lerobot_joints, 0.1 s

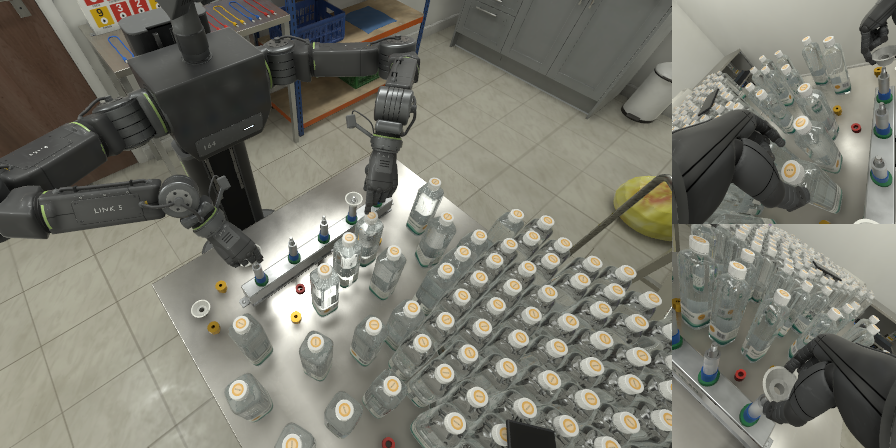R joints 115 61 -114 134 65 -56 77, 447 -141 180, -3 20 -98, 98 17 0, 18, tips 13 17 104, 13 57 105, 6 37 53, -9 36 47, -18 35 43. L joints 98 51 -83 105 96 -63 16, 523 121 249, -9 -11 -99, -75 66 0, 36, tips 13 -6 104, 12 -73 105, 5 -37 63, -8 -34 55, -18 -32 50. Torso joints 688. Base. Camera 831 -242 823, -43 38 -82, 64 77 3
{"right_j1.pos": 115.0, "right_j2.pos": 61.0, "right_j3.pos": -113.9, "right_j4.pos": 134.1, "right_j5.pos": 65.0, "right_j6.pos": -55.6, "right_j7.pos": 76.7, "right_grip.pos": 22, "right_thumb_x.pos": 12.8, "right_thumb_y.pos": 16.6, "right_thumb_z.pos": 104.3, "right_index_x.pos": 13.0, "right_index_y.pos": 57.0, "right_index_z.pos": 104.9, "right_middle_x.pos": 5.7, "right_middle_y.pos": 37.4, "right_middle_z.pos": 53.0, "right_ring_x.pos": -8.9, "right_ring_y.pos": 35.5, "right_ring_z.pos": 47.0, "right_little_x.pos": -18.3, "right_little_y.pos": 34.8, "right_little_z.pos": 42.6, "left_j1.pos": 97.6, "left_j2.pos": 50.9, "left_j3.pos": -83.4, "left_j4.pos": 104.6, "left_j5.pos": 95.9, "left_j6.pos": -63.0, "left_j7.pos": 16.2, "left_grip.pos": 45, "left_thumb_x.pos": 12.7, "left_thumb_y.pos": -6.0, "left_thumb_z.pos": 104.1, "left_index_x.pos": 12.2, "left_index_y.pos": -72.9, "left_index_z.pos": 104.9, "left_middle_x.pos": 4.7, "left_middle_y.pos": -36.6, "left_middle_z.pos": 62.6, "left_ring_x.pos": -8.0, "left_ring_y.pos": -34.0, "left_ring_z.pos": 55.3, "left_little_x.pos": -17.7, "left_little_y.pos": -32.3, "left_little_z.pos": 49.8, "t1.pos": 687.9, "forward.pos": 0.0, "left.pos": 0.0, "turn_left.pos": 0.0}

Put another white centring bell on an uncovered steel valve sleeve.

{"right_j1.pos": 114.3, "right_j2.pos": 60.9, "right_j3.pos": -114.2, "right_j4.pos": 133.9, "right_j5.pos": 64.1, "right_j6.pos": -55.2, "right_j7.pos": 76.9, "right_grip.pos": 4, "right_thumb_x.pos": 13.7, "right_thumb_y.pos": 28.6, "right_thumb_z.pos": 102.5, "right_index_x.pos": 15.1, "right_index_y.pos": 45.4, "right_index_z.pos": 102.1, "right_middle_x.pos": 5.7, "right_middle_y.pos": 37.4, "right_middle_z.pos": 52.9, "right_ring_x.pos": -9.1, "right_ring_y.pos": 35.7, "right_ring_z.pos": 46.7, "right_little_x.pos": -17.7, "right_little_y.pos": 34.1, "right_little_z.pos": 43.2, "left_j1.pos": 97.6, "left_j2.pos": 50.8, "left_j3.pos": -83.4, "left_j4.pos": 104.6, "left_j5.pos": 95.9, "left_j6.pos": -63.0, "left_j7.pos": 16.2, "left_grip.pos": 45, "left_thumb_x.pos": 12.7, "left_thumb_y.pos": -5.1, "left_thumb_z.pos": 104.8, "left_index_x.pos": 12.3, "left_index_y.pos": -73.1, "left_index_z.pos": 104.9, "left_middle_x.pos": 4.7, "left_middle_y.pos": -36.6, "left_middle_z.pos": 62.7, "left_ring_x.pos": -8.9, "left_ring_y.pos": -34.0, "left_ring_z.pos": 55.7, "left_little_x.pos": -17.3, "left_little_y.pos": -32.4, "left_little_z.pos": 49.2, "t1.pos": 687.9, "forward.pos": 0.0, "left.pos": -0.1, "turn_left.pos": 0.0}
